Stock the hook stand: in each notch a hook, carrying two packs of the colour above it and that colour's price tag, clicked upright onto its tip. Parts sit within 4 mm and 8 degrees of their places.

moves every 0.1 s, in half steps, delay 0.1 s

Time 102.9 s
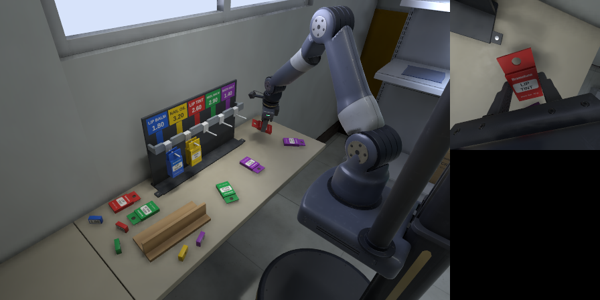C536 R546665516489597522519480596048e577543461

R464474387519538543500
R462476390519534543500
R461478395519530541500
R454476400517522539500
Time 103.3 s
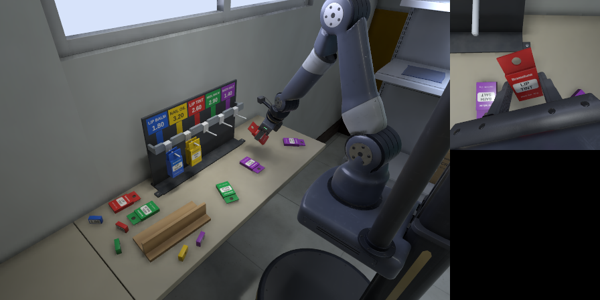C536 R539660492469585543552478582048e578532444

R449476403517516539500
R445478405519510538500
R438480407520504539500
R431480417520498542500
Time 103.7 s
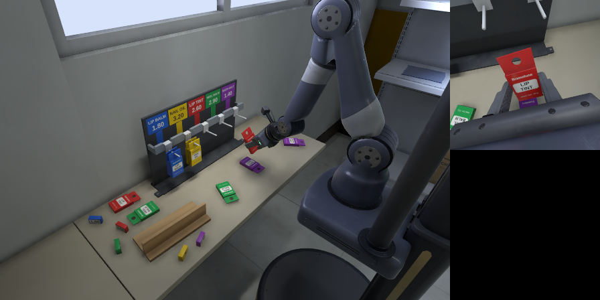C536 R528655471453567558566484573048e568532433

R422480425520494542500
R412482440520494542500
R407486467517496539500
R419492489511496532500
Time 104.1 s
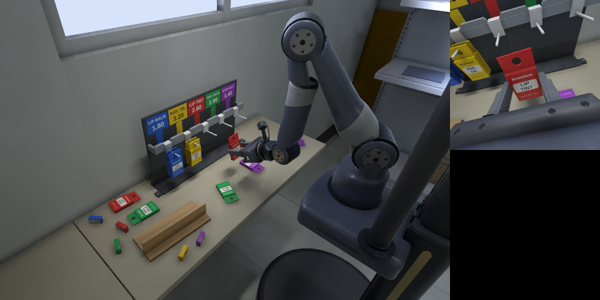C536 R510651456434540564568494573048e548542421

R444496509506498518500
R468498518502498507500
R483498515
R494498508
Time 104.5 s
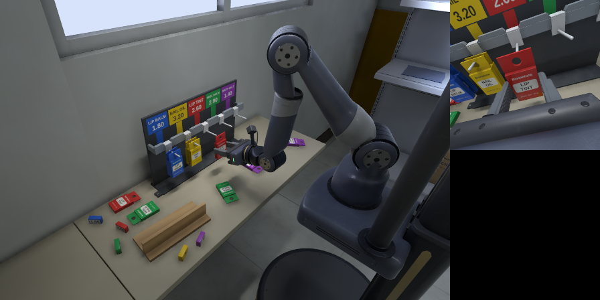C536 R499650458429529564567499574048e540549420

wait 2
R502500501
hold
R499498504
R493498509
R487500513
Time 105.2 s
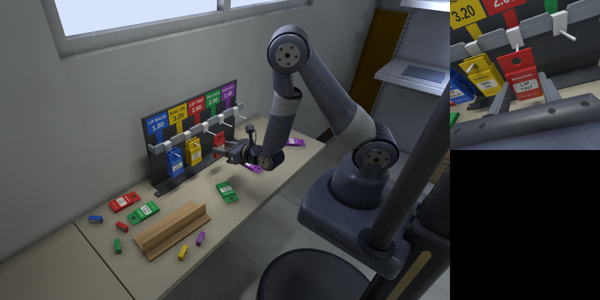C536 R498650459429529564567499575048e540549421

R485500516
R482500519
R479500519
R482502519
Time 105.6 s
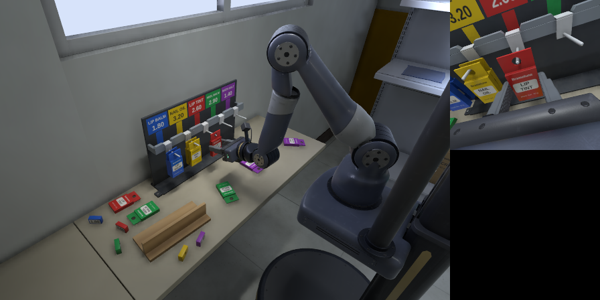C536 R494651462429529564567499575048e540549424

R482502519
R483502518
R486504514
R491504511
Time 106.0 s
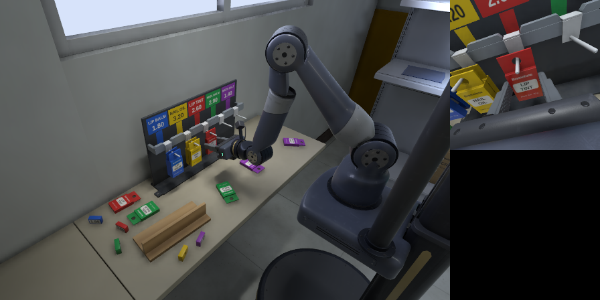C536 R490652466429530564567499574048e540550426

R496502505
R500502503
hold
hold
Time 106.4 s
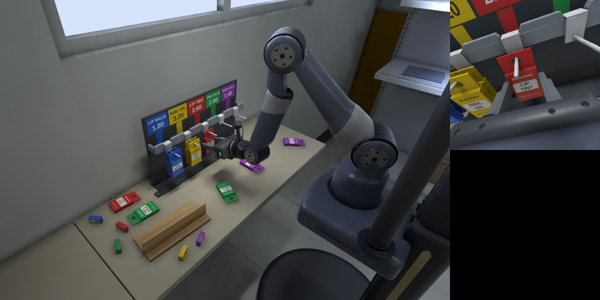C536 R488653468429529564567499574048e539551427

R501498498
hold
R503498500500502500515
hold
hold
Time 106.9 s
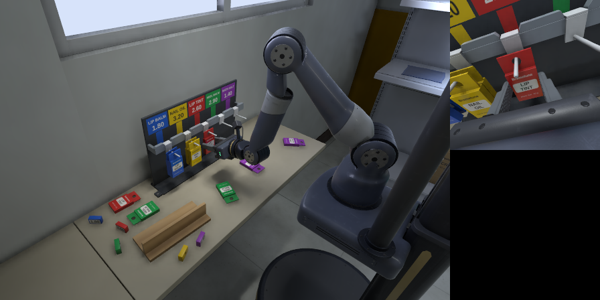C536 R488653468429530564567499574050e539551427

hold
R507498495
R518498484
R529500470501492493500
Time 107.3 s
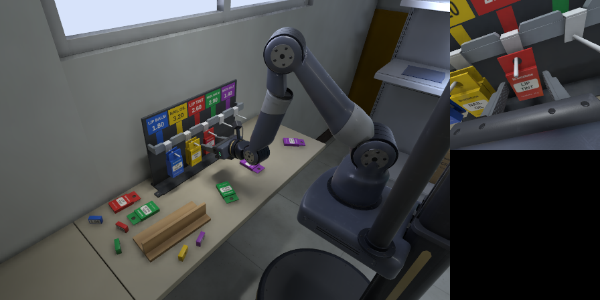C536 R488653467430530565567499574063e539551427

R538502456501480480500
R537506447503468464500
R529510444510452449500
R521514445515440443500
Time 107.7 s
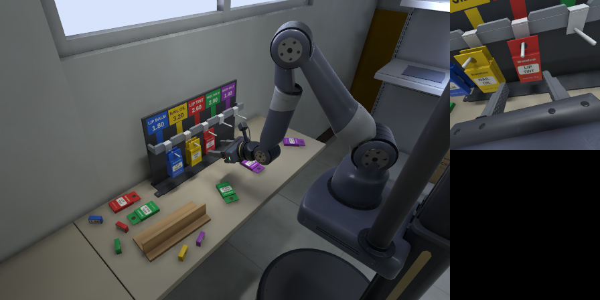C536 R495653458427540555556489582063e544546425

R519516451519436444500
R518516455525434446500
R515514458528432448500
R513514464531432451500
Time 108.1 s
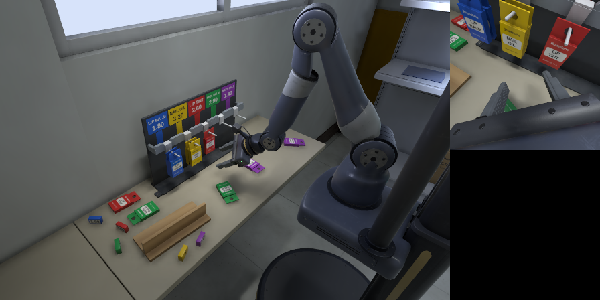C536 R499657447429565528502462593064e556536425

R513514467535430453500
R512516469536430455500
R511516473539430454500
R511516476539432454500
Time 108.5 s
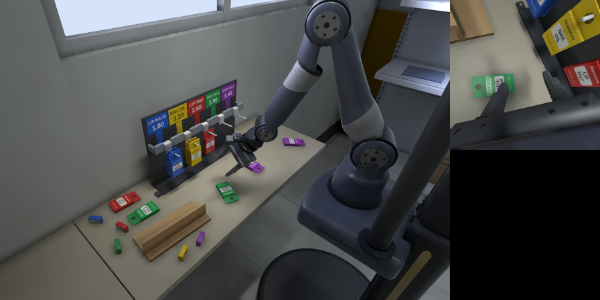C536 R502660439445583514443451565064e561532422

R513518477539434457500
R512520482540436460500
R511520486541436458500
R510520487541438461500
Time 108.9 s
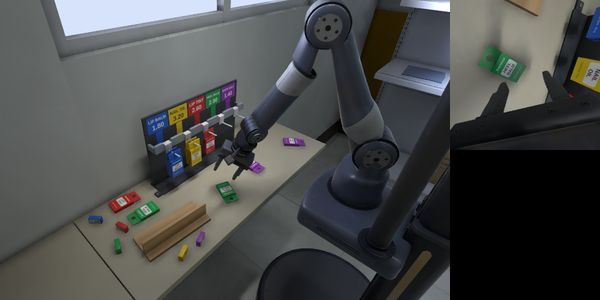C536 R504665434467593518407464512064e558533417

R509522489539444464500
R506524492532456472500
R504524495522470482500
R502518497513484490500
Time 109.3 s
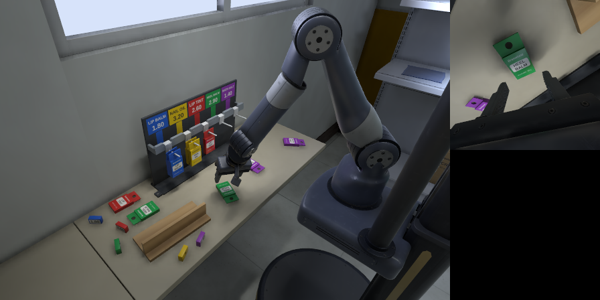C536 R505670432481592534407494465063e550538410

R503510500505494497500
R503506500
hold
hold
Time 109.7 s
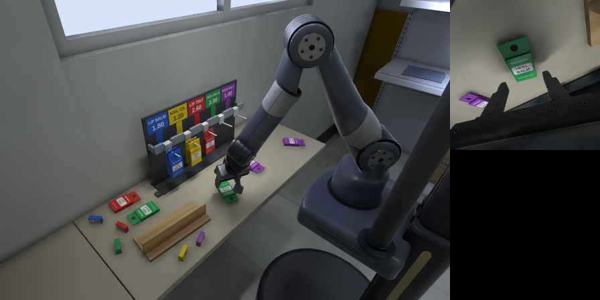C536 R506673432482591538409500458063e547541409

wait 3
R503498502
R505498504
hold
R502500501
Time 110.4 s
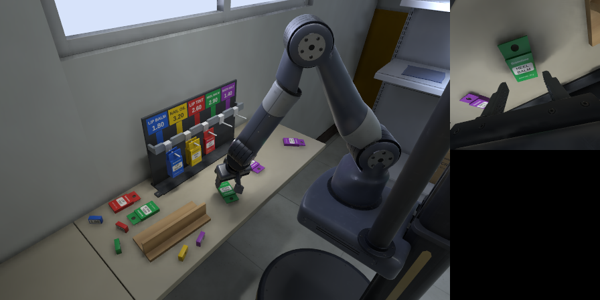C536 R506673432482591538409500458063e547541409

hold
R502502501
R503514500
R503528500
R503538500500498500500
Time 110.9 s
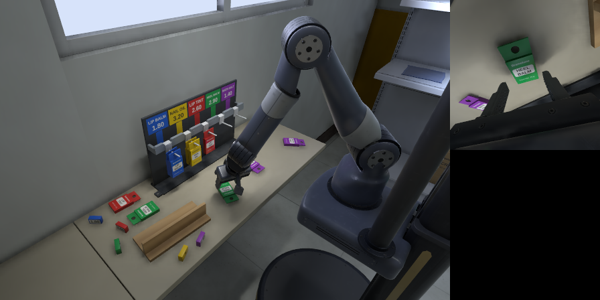C536 R506675432482591538409500458063e546542409

R502540501
R502528501
R501514498
hold
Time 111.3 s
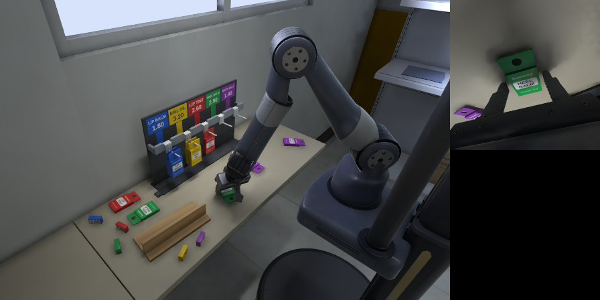C536 R506682432482591538410500457063e540547409

R502500501
hold
hold
R502498501500500500483
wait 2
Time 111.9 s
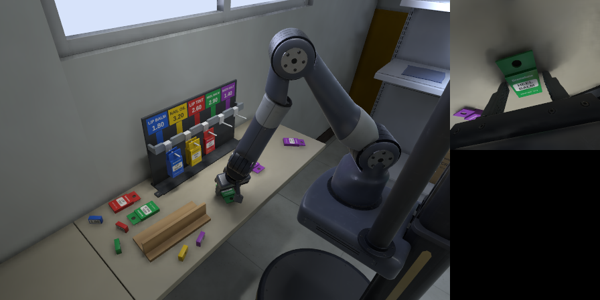C536 R506683432482591538410500457058e539548409

hold
R503496500
R503482500
R504466501496506502496
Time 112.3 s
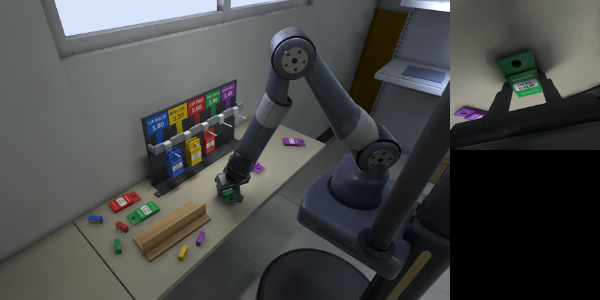C536 R506682432482591538410500457049e539548409

R509450507482526513500
R514442514467546525500
R519448518460560534500
R519458521456568539500
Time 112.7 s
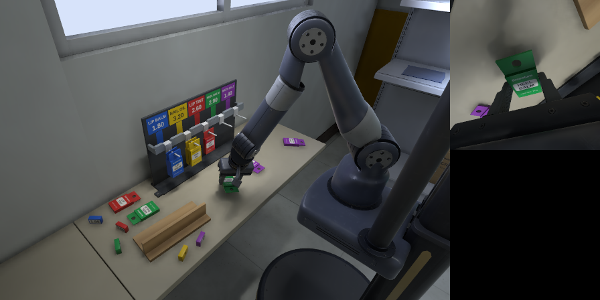C536 R508671434478594527403482482049e549539413

R517466524456570542500
R516468528459572542500
R516472528463568540500
R515474530465566538500
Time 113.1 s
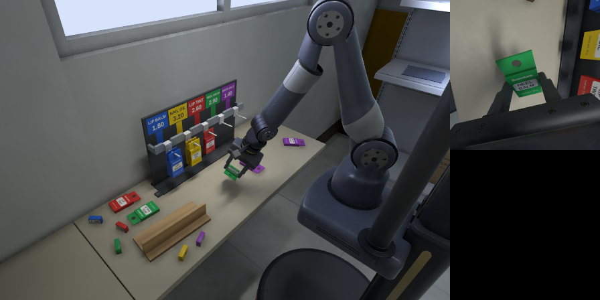C536 R511664439460590514420458542049e561532421

R515476532466566539500
R514476534469566539500
R514478537472566539500
R516478541470568540500
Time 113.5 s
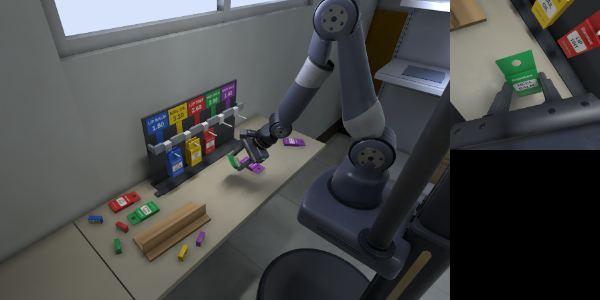C536 R514659446442579518466456583049e567530426

R515478545472566542500
R514478550476566543500
R512480556480566545500
R508480560482560545500
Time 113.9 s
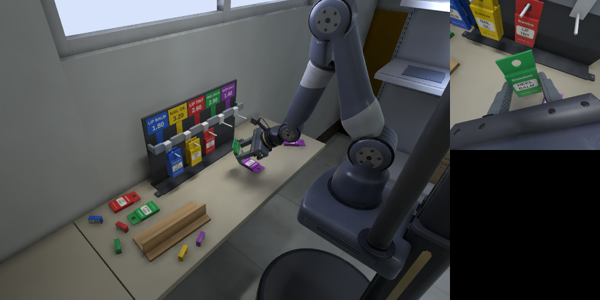C536 R517654456432564536525474593049e566532430

R500482564485554544500
R492486565490548541500
R486492553494532526500
R483496538497516513500
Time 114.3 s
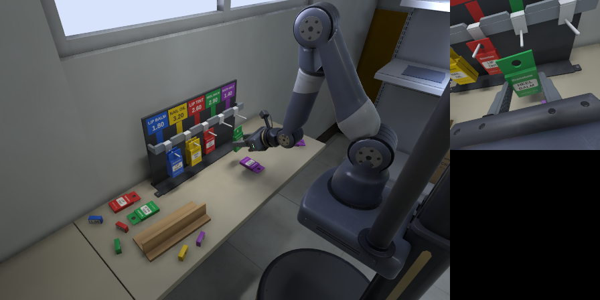C536 R516651470433548557563496578049e559538435

R487498520499506507500
R494500508
R498498503
hold
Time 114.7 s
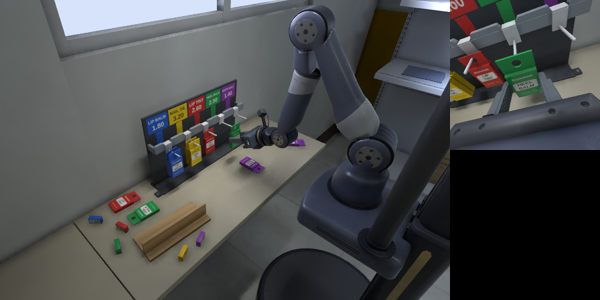C536 R513651474434545560567500574049e557540437

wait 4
R501500498
hold
hold
hold
R496500505
R490502510
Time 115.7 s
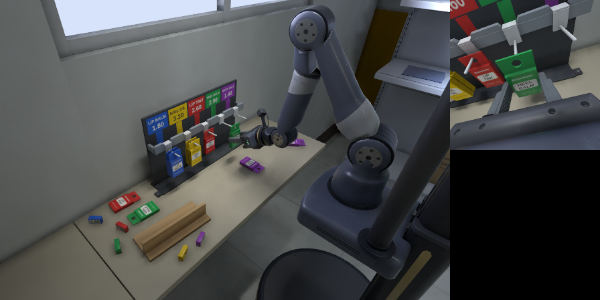C536 R513650474434545560567500575049e557540437

R483502515
R481500518
R482500519
R482500519
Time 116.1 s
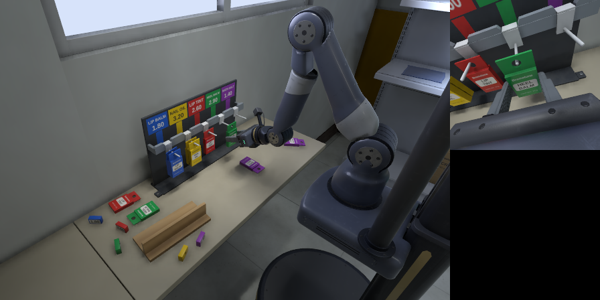C536 R510651477434545560567500575049e556541438

R482500519
R483502518
R486504514
R488504511
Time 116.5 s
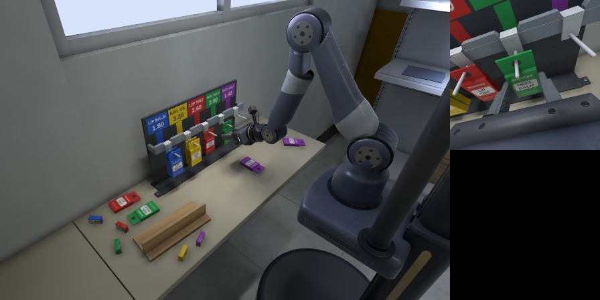C536 R505652481434545560567500574049e556542440

R492504507
R498502503
R500502500
hold
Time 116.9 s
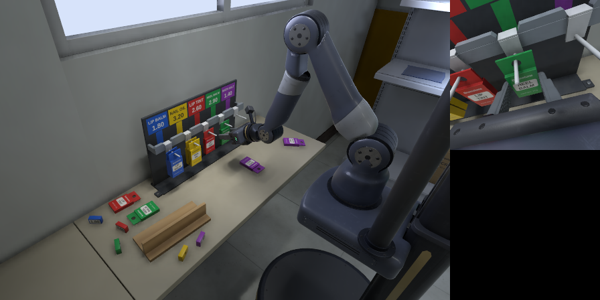C536 R503653483434545560567500575049e555543441

hold
hold
R503498500500500500515
hold
hold
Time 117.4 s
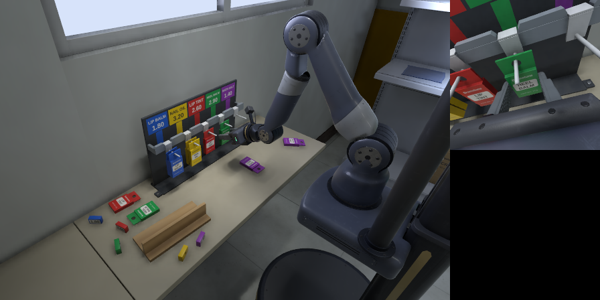C536 R503653483434545560567500575052e554543441

hold
R507498495
R518498484
R540500478493506499500
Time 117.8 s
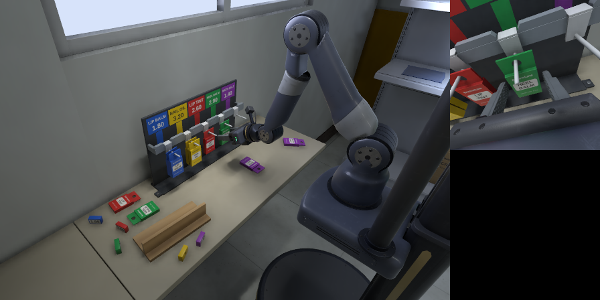C536 R504653483434545560567500575064e554543440

R566500481482516501500
R588500496469530504500
R603504515455546505500
R608506532447558509500
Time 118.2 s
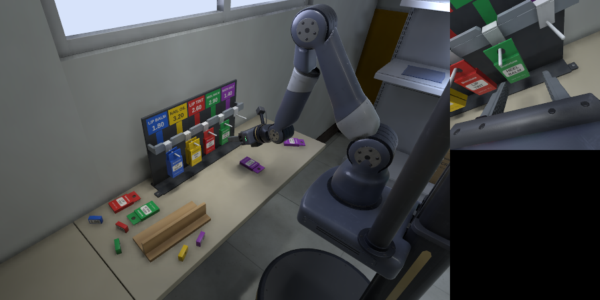C536 R516653479440553561575509565064e560538438

R603508538444562512500
R594510542446564513500
R589510543449566516500
R586512543449568519500
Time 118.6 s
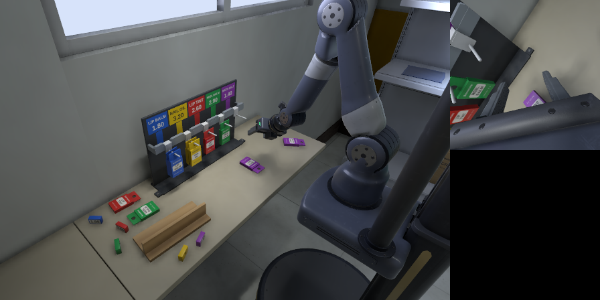C536 R538655487463573557592534517064e575531438

R584512542449570519500
R580514543450570521500
R574516541451566523500
R573518537455562521500
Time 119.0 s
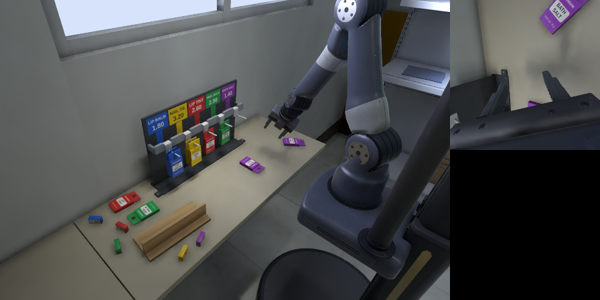C536 R556658497477588541578542454064e586529442

R570518538454562522500
R564520538454560525500
R563522540454558525500
R557526538457554525500
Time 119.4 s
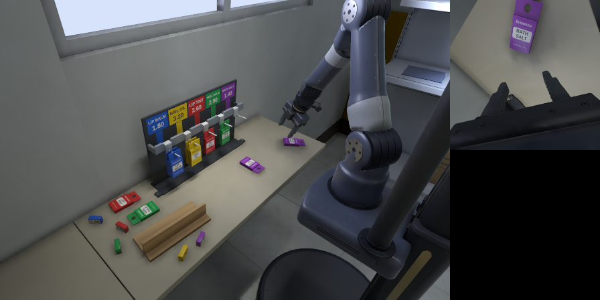C536 R571662505475595520539529412064e595533453

R551532535462548526500
R540536527470536522500
R525536517480524515500
R511526509492512507500
